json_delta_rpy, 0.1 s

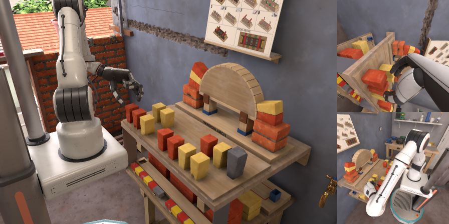R 408 288 138, 0 -80 -60, 100 0 0, 68, tips 21 22 177, 33 111 178, 9 111 178, -14 57 94, -30 56 85. Base. Camera -155 -823 709, 52 72 -46, 81 -58 -1

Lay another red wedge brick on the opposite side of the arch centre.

{"arm": {"position": {"x": 0.3, "y": -0.1, "z": -4.0}}}
